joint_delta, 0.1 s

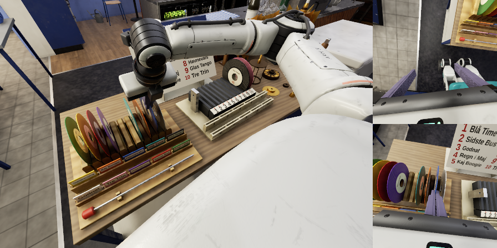R joints 93 49 -86 120 67 -89 79, 503 -205 968, 47 -7 -88, -16 -99 0, 1. L joints 123 73 -87 134 -58 107 -107, 270 280 1062, 0 0 -100, 12 -99 0, 128. Torso joints 337. Base. Head -41 49. Camera 130 -51 1304, 50 -43 -75, -65 -76 0

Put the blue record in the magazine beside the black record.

R548501526520560457508499 L502499502498503502501500 T498 B500500500 E500499
